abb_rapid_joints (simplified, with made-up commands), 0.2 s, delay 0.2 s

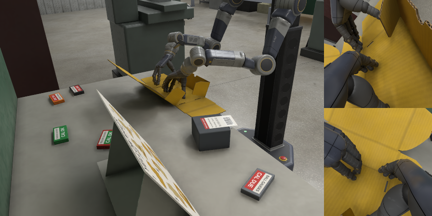R joints 10 28 -24 81 24 -66 15, 579 -68 839, -3 37 -93, 100 9 0, 96, tips 16 -13 123, 21 106 124, 4 106 125, -12 107 122, -28 104 102. L joints 11 39 -32 65 47 -69 -64, 587 52 815, 22 3 -98, -26 96 -3, 95, tips 14 10 123, 20 -100 126, 4 -100 126, -13 -102 122, -28 -101 104. Torso joints 573. Base. Camera 1118 1177 1380, -33 -82 -46, -91 40 -6
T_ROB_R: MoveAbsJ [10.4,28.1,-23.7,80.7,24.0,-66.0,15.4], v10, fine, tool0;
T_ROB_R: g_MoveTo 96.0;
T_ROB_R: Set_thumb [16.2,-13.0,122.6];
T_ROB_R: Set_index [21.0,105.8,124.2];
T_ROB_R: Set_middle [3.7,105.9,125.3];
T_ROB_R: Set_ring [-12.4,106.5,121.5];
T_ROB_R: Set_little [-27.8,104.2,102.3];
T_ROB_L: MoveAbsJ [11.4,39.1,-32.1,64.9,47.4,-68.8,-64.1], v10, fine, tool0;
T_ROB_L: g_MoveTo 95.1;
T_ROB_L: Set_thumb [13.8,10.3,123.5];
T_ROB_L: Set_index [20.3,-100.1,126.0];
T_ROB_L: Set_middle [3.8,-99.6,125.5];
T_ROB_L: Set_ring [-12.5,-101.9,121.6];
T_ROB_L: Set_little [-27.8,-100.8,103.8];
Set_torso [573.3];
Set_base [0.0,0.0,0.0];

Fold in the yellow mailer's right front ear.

T_ROB_R: MoveAbsJ [12.0,28.6,-24.0,80.0,25.7,-65.9,14.2], v50, fine, tool0;
T_ROB_R: Set_thumb [15.7,-13.5,122.4];
T_ROB_R: Set_index [20.9,104.9,124.8];
T_ROB_R: Set_middle [3.7,105.7,125.3];
T_ROB_R: Set_ring [-12.3,105.8,121.6];
T_ROB_R: Set_little [-27.7,104.3,102.4];
T_ROB_L: MoveAbsJ [11.1,38.7,-32.1,62.1,47.8,-67.3,-66.0], v60, fine, tool0;
T_ROB_L: g_MoveTo 79.6;
T_ROB_L: Set_thumb [14.8,-1.3,126.5];
T_ROB_L: Set_index [20.8,-96.7,127.0];
T_ROB_L: Set_middle [3.8,-99.3,125.5];
T_ROB_L: Set_ring [-12.5,-101.8,121.6];
T_ROB_L: Set_little [-27.8,-100.9,103.7];
Set_torso [572.3];
Set_base [0.1,0.0,0.0];
